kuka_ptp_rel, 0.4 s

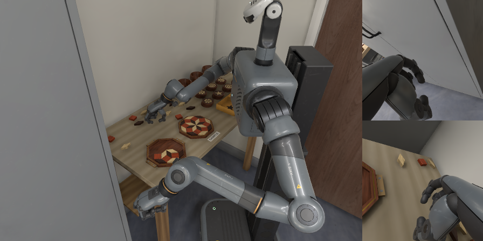R joints 6 62 -37 128 20 -61 55, 489 -215 54, 0 2 -100, 99 11 1, 15, tips 17 24 108, 26 68 109, 6 44 75, -13 40 66. L joints -21 53 0 135 26 -70 42, 446 364 106, 0 1 -100, -98 -18 -1, 13, tips 17 -26 108, 26 -67 109, 6 -44 74, -13 -40 67. Torso joints 686. Base. Camera 331 872 868, 2 -80 -59, -100 -1 -1

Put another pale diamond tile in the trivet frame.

R: PTP_REL {A1 -0.21, A2 0.64, A3 6.61, A4 -8.57, A5 3.04, A6 -0.82, A7 4.67}
L: GRIP(13.0)
